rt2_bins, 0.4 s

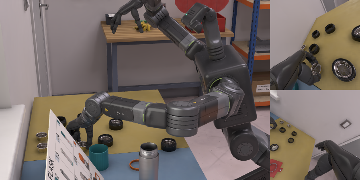R 447 -139 346, 0 0 -100, 100 0 0, 96, tips 15 -12 123, 21 106 124, 4 106 125, -13 107 122, -28 104 102. L 612 253 22, 0 0 -100, -78 62 0, 36, tips 15 -21 124, 24 -72 125, 6 -72 125, -10 -40 64, -21 -39 58. Base. Camera 425 1617 794, 0 -93 -38, -100 1 0

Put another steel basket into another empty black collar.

0 128 128 128 128 128 128 0 128 128 128 128 128 128 128 128 128 128 128 128 128 128 128 135 119 141 128 128 128 202 128 127 128 128 129 128 128 129 127 128 128 125 128 127 126 128 128 128
